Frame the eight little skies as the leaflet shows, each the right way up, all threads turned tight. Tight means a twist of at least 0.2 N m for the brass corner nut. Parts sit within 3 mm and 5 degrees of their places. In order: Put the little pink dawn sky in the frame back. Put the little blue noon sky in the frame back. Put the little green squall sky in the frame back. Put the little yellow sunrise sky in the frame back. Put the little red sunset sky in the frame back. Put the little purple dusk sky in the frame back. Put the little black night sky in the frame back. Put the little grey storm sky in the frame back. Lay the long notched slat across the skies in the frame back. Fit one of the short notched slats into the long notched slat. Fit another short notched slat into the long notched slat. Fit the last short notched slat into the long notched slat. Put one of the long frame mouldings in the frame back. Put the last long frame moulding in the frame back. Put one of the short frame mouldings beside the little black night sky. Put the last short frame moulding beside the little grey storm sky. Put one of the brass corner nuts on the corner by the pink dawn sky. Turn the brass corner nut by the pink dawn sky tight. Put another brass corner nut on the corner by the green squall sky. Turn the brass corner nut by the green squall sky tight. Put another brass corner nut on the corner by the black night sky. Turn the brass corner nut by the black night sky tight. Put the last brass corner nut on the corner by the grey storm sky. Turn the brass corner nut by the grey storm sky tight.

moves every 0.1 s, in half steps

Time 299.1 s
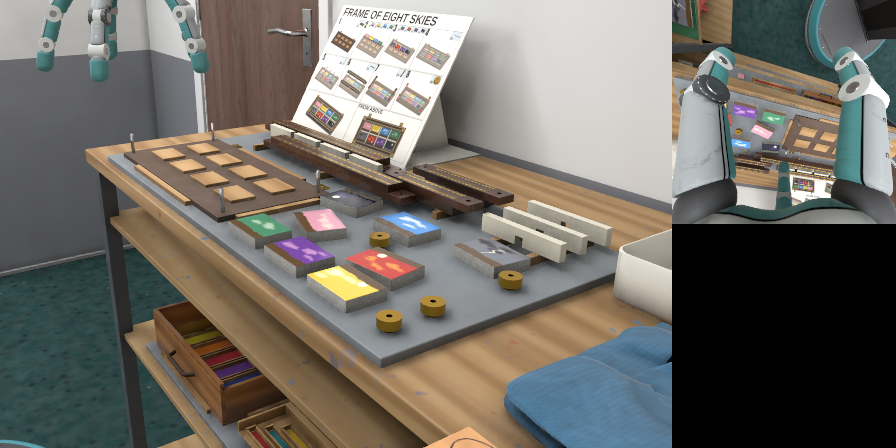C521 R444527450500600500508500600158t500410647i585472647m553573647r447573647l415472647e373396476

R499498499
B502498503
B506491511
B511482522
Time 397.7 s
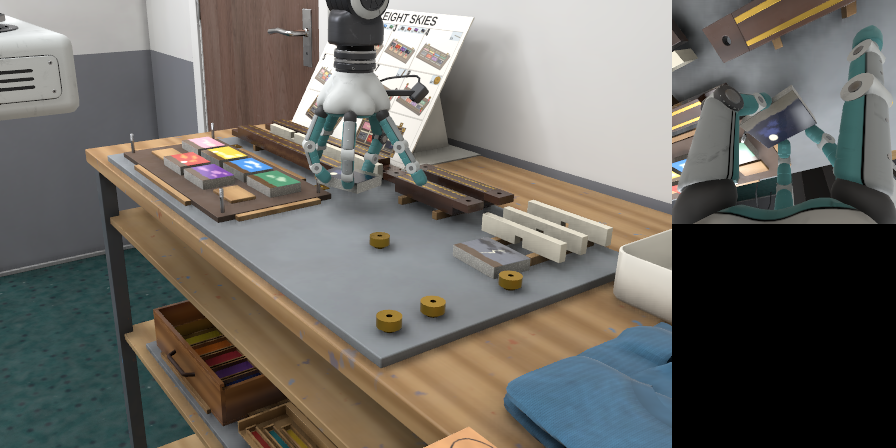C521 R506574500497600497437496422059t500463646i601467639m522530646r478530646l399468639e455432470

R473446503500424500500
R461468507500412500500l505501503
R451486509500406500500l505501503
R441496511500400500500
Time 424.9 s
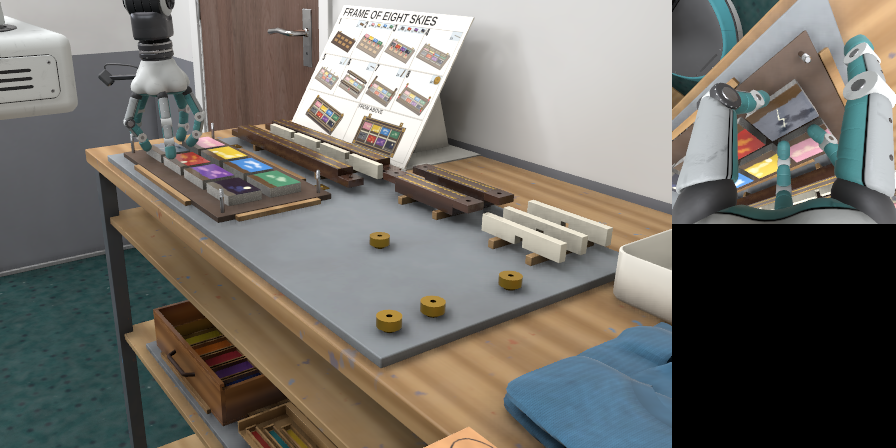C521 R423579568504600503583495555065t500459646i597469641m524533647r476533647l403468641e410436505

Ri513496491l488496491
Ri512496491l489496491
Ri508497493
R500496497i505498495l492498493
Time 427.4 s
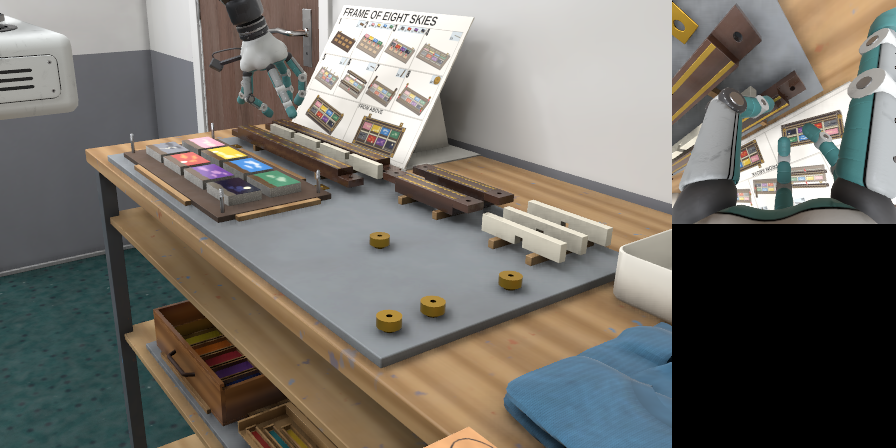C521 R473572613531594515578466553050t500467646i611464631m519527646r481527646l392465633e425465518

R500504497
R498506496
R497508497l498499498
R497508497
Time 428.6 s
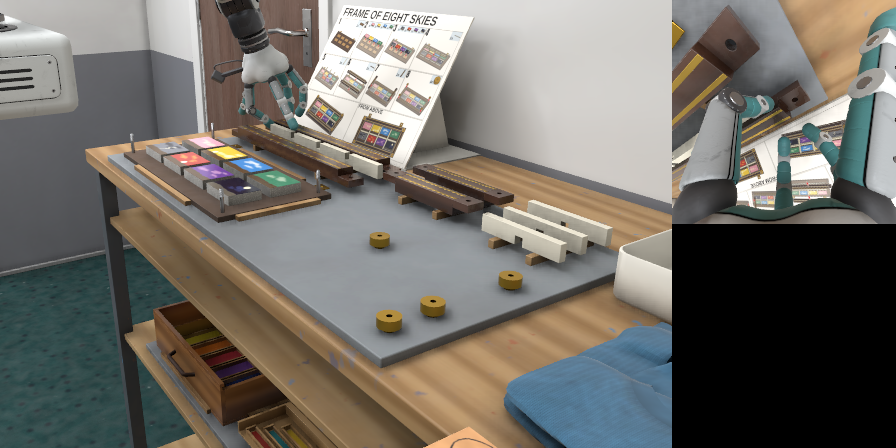C521 R473578614531594515578466553050t500467646i611464631m519527646r481527646l391465633e426469519

R509498502
R507498504
R507498504
R509496502
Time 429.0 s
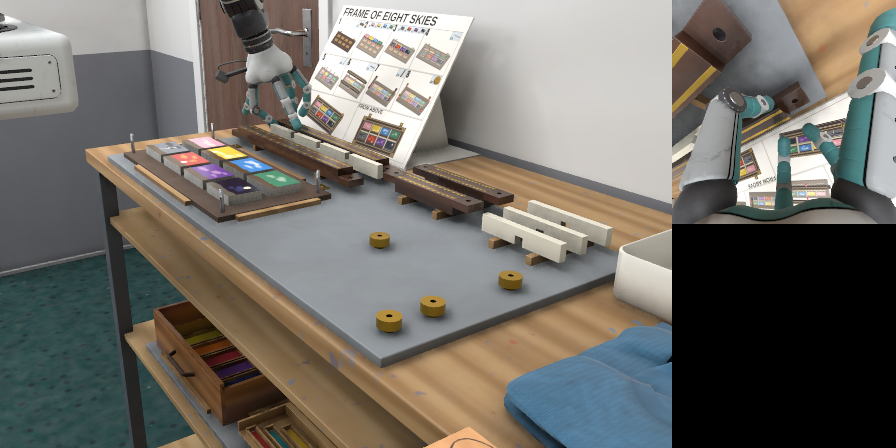C521 R475578615531594515578466553050t500467646i611464631m519527646r481527646l391465633e427472519

R510496504
R509498502
R509498502
R509496502
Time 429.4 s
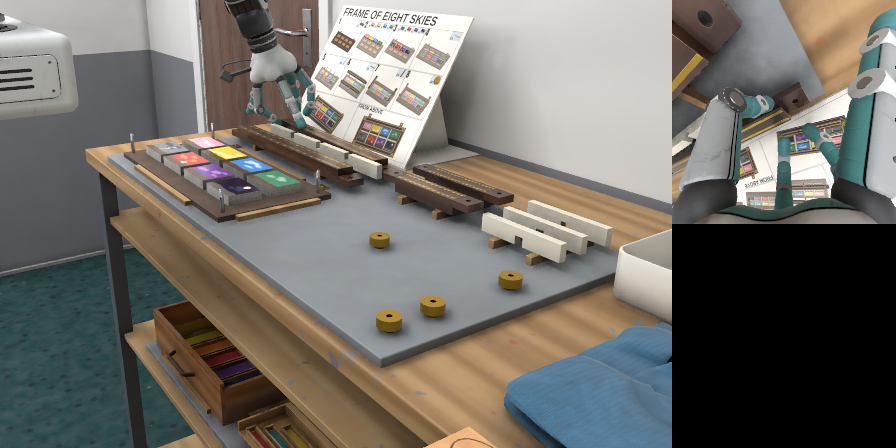C521 R477578617531594515578466553050t500467646i611464631m519527646r481527646l391465633e427474520

R509496505
R507498504
R509498502
R509496502
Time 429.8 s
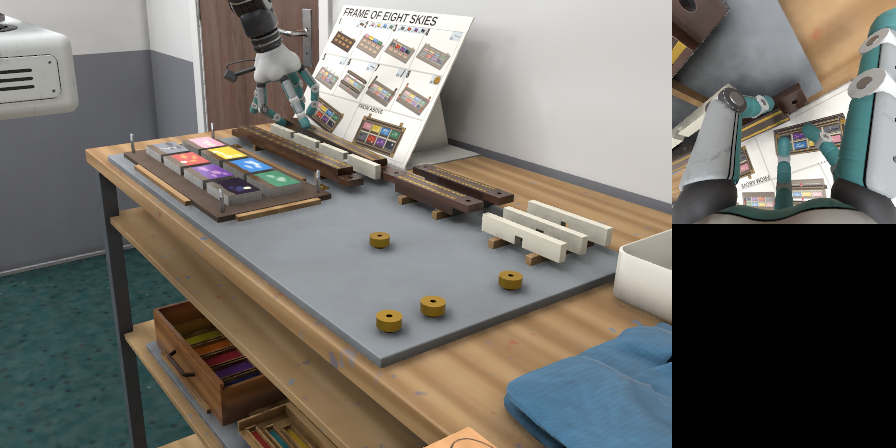C521 R479578618531594515578466553050t500467646i611464631m519527646r481527646l391465633e428477520

R510496504
R509498502
R509498502
R506494500
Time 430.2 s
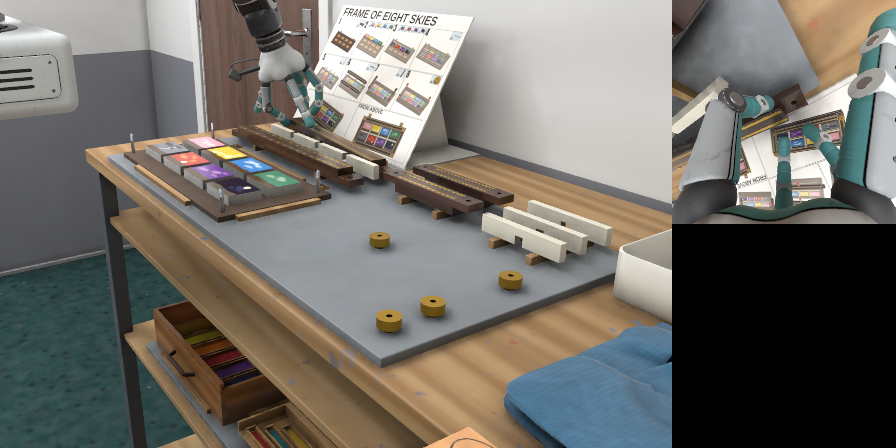C521 R481578619531594515578466553050t500467646i611464631m519527646r481527646l391465633e429481520

R498492496
R496490496
R496488496
R498486496
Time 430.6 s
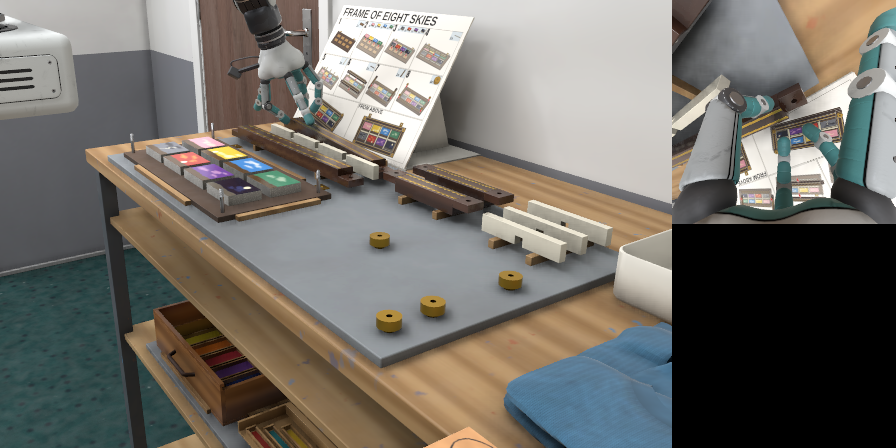C521 R481576619531594515578466553050t500467646i611464631m519527646r481527646l391465633e429479520

R500484497
R500484497
R498486496
R498486496
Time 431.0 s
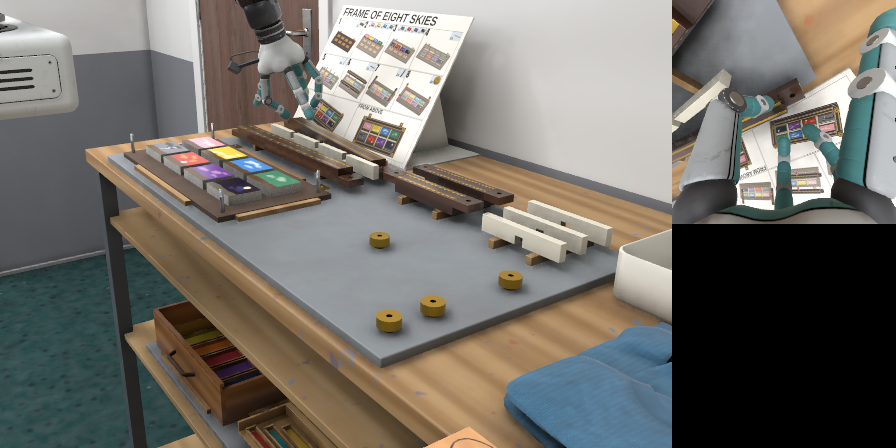C521 R481574619531594515578466553050t500467646i611464631m519527646r481527646l391465633e429477520

R500486497
R500490497
hold
R498496496
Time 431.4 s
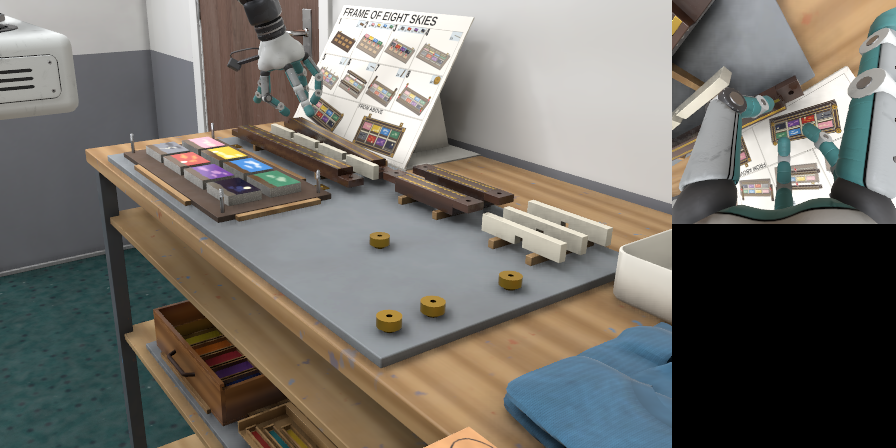C521 R481573619531594515578466553050t500467646i611464631m519527646r481527646l391465633e429476520

hold
R500496494m499499500r500499500
R501490487499500501500t500504500m497496500r502496500
R503480476499500504500t500508500m495494500r504494500
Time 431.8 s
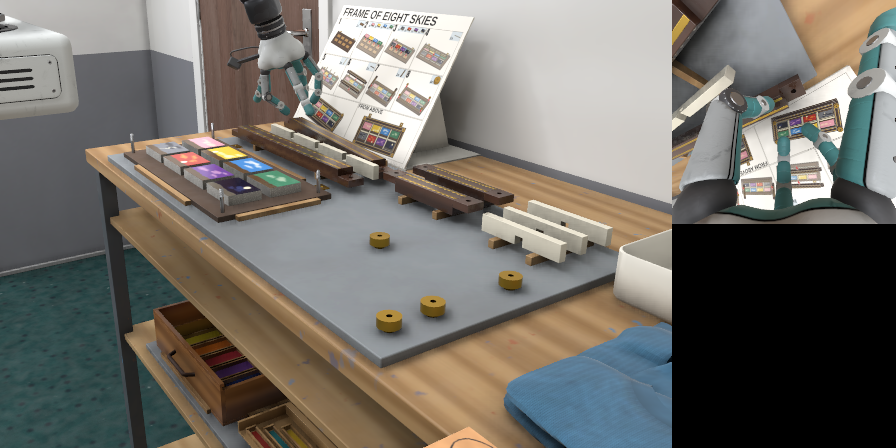C521 R481572618530594515578467553046t500469646i611464631m518525647r481525646l391465633e429475519

R509480446495500512500t500510500m494492500r506492500
R515488413491500519500t500506500m497496500r504495500
R520496386488502525500t500503499i499500500m498497499r502497499l497499497
R523498372486502528500t500500501i501499498m500499500r501500500l496498496
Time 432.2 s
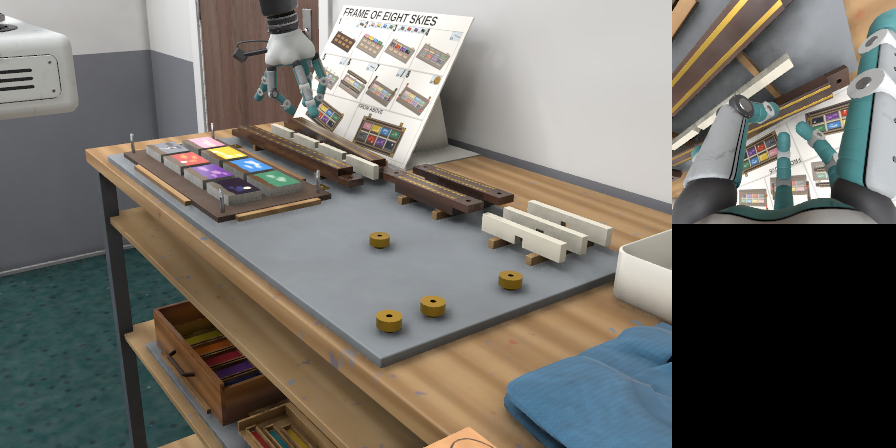C521 R484570598516598508582482554031t500477646i610464632m514519646r486519646l392465633e434461513

R521504376486502528500t500503500i502499498m498497500r502497500
R518512392488504525500t500504501
R512518424489504517500t500504500m498497500r503496500
R508518459493502510500t500503499i502500498m498498499r502498499l498500498
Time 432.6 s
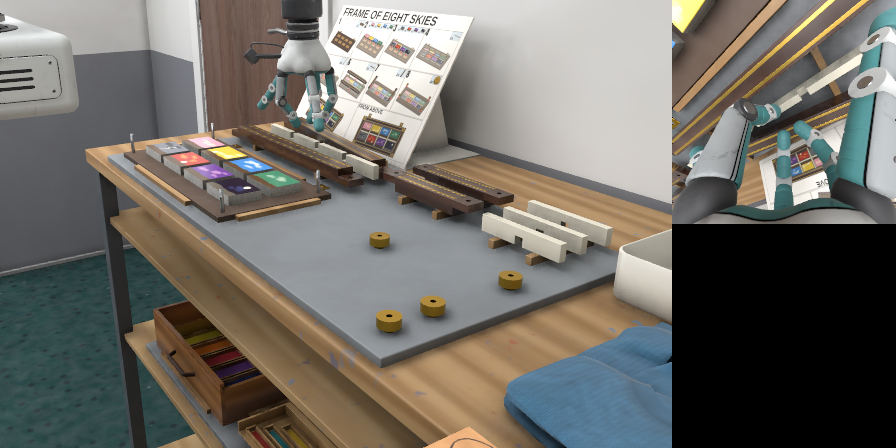C521 R487573578501600501585499553024t500481647i612463630m512516647r488516646l390464632e441454506

R502512483t500501500i502500498m499499500r501500500l497499497
Rr500499500l496499496
Ri503499497l496499496
hold
Rl496499496
R500502497
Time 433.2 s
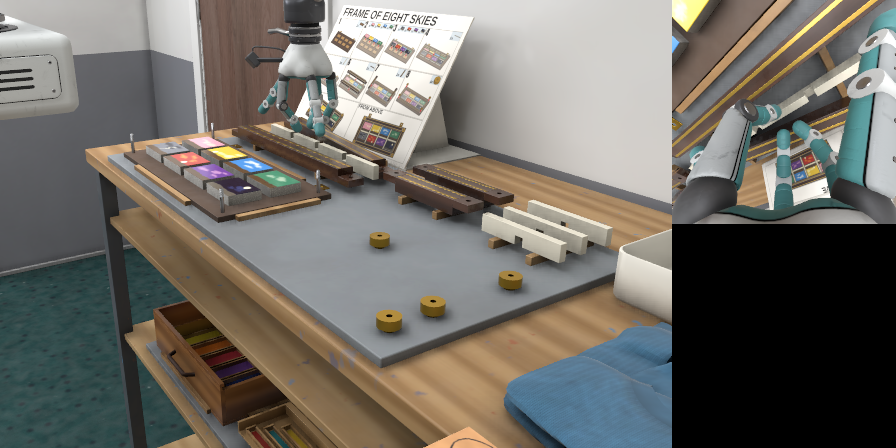C521 R487574577500600500585500553023t500481647i611464631m511516647r488515646l390464632e442454506

R500506497
R499508499
R499508499
R500510497
